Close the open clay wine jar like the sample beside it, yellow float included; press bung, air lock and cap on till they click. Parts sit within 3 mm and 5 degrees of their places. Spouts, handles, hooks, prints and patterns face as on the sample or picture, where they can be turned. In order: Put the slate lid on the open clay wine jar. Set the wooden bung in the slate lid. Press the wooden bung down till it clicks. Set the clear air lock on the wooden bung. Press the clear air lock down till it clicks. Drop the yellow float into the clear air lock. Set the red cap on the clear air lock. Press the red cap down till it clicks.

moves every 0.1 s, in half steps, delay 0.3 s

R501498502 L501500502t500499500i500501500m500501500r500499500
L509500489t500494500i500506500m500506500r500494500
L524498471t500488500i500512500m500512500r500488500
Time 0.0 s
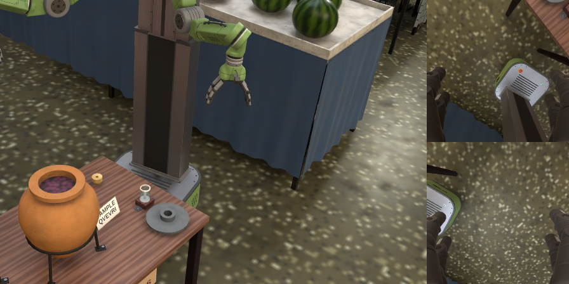C534 R304741707501600493402500483126t518426647i518574647m482574647r482426647e365698753 L537748680499600498401499488126t518574647i518426647m482426647r482574647e495700744

L539490465495496493500t500489500i500511500m500511500r500488500
L551476472486488488500t500491500i500511500m500511500r500489500
L557464480479482483500t500494500i500504500m500504500r500496500
L561456482473478482500t500495500i500504500m500504500r500496500
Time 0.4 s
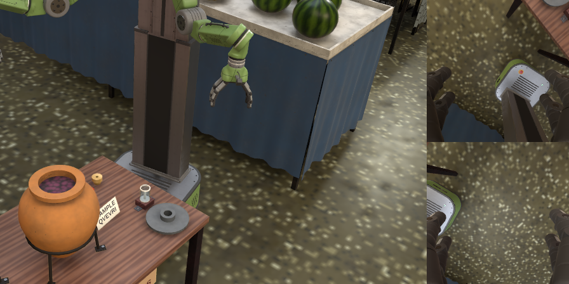C534 R304741707502600493402500483126t518426647i518574647m482574647r482426647e365698753 L539747676499600498401499488113t518565647i518435647m482435647r482565647e497700741

L559456483473478482500t500495500i500504500m500504500r500496500
L556458483473478485500t500501500
L555458481473478485500t500499500i500503500m500503500
L555458481473478485500t500499500i500506500m500506500r500494500
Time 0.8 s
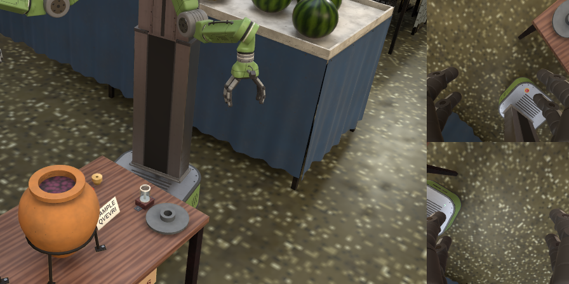C534 R304741707502600493402500483126t518426647i518574647m482574647r482426647e365698753 L551740671511598484404507474098t518556647i518442647m482442647r482557647e499701739

L555460481473478485500t500484500i500525499m500525499r500475499
L553460482471478486500t500499500i500503500m500503500r500497500
Re500498500 L551460482471478486500i500493500m500493500r500507500e503516498
L551460482471478486500
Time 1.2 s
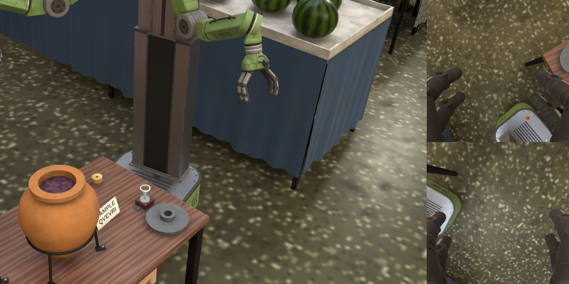C534 R304741707502600493402500483126t518426647i518574647m482574647r482426647e365698753 L563731666525591468410510458089t518554647i518449647m482449647r482551647e499702739

L550462480471478486500
L550462477471478486500
L549464476471478486500
L549466476471478486500
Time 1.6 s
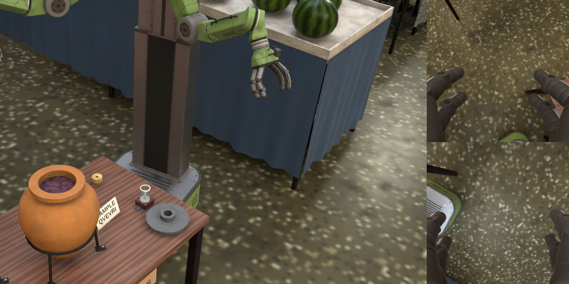C534 R304741707502600493402500483126t518426647i518574647m482574647r482426647e365698753 L574723661539581455419507442090t518554647i518448647m482448647r482552647e500704738

L535474483478484489500
L517486493
hold
hold
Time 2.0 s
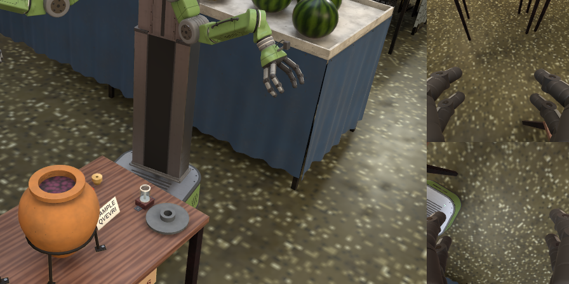C534 R304741707502600493402500483126t518426647i518574647m482574647r482426647e365698753 L584715655553566447429500429091t518554647i518447647m482447647r482553647e501706737

hold
hold
hold
L502500503
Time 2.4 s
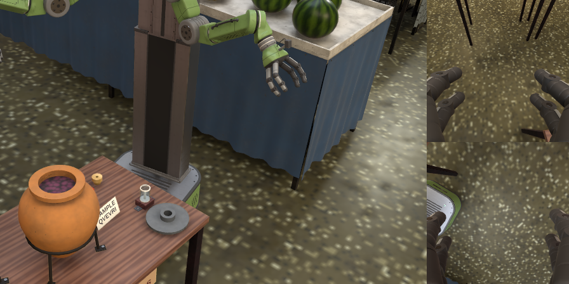C534 R304741707502600493402500483126t518426647i518574647m482574647r482426647e365698753 L585714655555564446430500429091t518554647i518447647m482447647r482553647e501707737

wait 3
B500502496
B501506487
B502512474
B503518460
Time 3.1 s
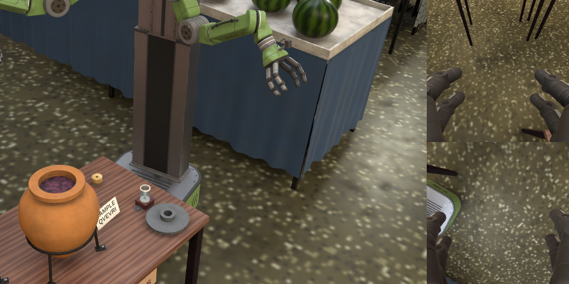C534 R304741707502600493402500483126t518426647i518574647m482574647r482426647e365698753 L585714655555564446430500429091t518554647i518447647m482447647r482553647e501707737

B504523448
B505528438
B505532430
B506534425
